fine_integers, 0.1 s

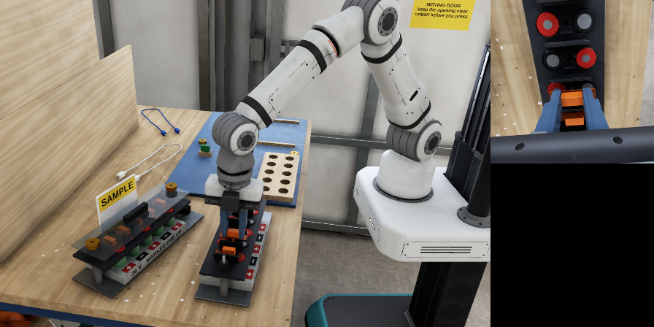R 539 305 103, 0 0 -100, -98 22 0, 25. Camera 550 1066 667, -4 -88 -47, -100 3 2
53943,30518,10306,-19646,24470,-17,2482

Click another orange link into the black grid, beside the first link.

54028,30453,9582,-19647,24469,-18,24
